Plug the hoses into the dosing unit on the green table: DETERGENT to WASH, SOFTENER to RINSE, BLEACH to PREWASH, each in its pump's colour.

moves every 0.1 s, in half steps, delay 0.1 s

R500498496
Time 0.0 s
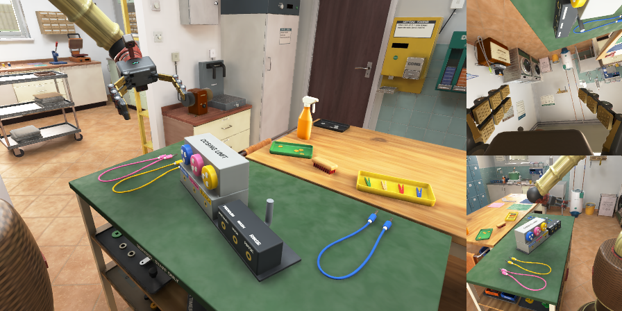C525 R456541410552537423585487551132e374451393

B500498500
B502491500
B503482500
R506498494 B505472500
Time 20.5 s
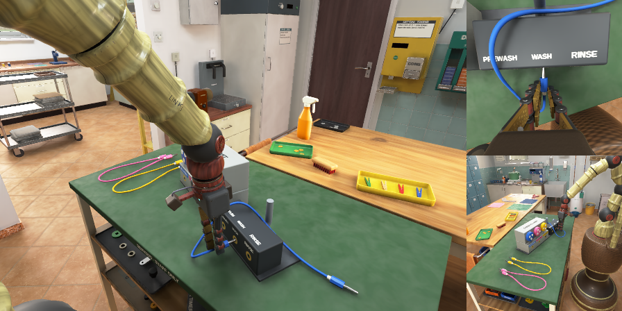C525 R492619377507600505551501414014e450481303

R515498505
R522496510499502498500
R530496515
R534496517502502496500
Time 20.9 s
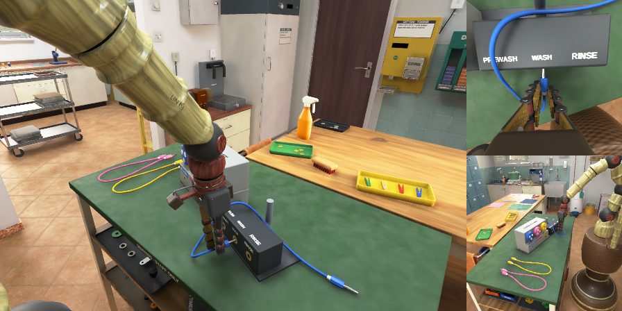C525 R492619377507600504551500414014e452481305

R533498516
R532500514
R530500515503504493500
R529500513
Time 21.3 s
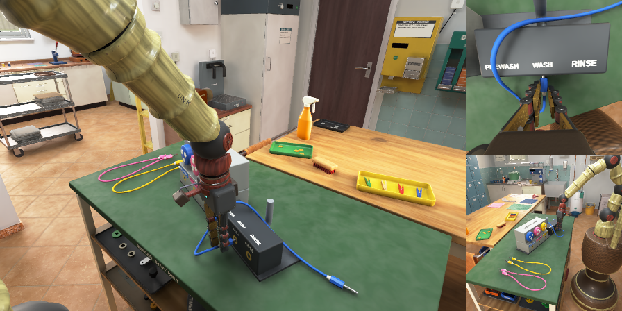C525 R495618379506600504551500414014e454482307

hold
R519500508
hold
hold
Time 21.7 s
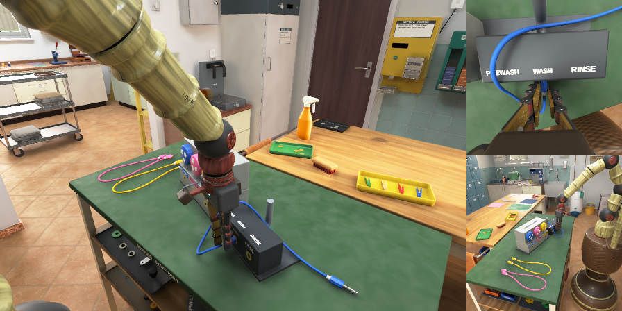C525 R496618380506600504551500414014e454482307

R519500508
R520500509503502493500
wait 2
R508500502
R497502495502502496500
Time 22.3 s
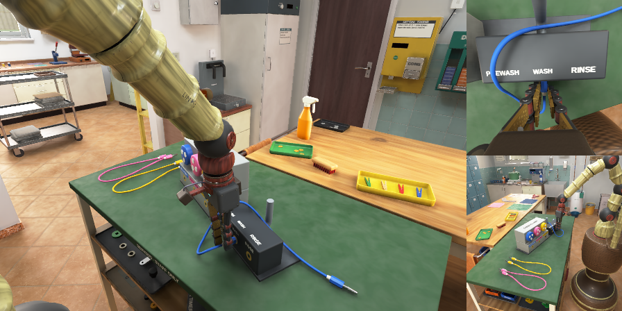C525 R496618380507600504551500414014e454482307

R494502494
hold
hold
R498496497500500500500
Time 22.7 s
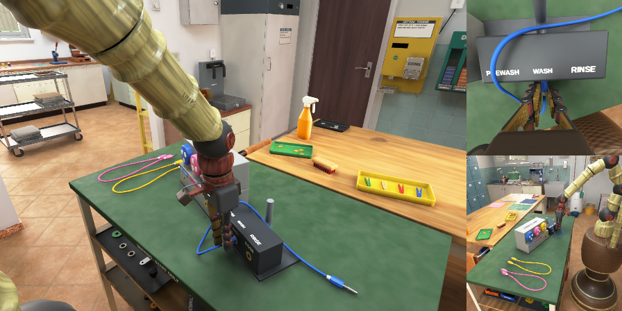C525 R496618380507600504551500414014e453481306

hold
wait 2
R500496496
hold
hold
